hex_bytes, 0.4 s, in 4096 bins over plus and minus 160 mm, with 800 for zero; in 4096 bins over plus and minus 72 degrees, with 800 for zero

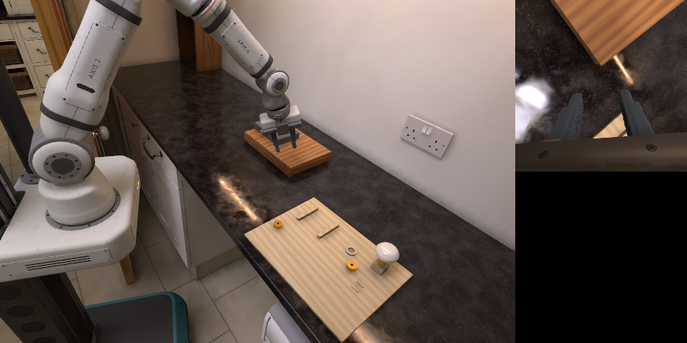R 118 487 785, 28 95 13, 95 -29 8, 41. Base. Camera 631, 4 60 80, 100 -7 0

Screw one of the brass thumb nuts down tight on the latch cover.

3BE72D77F8707CF664A0F800800800
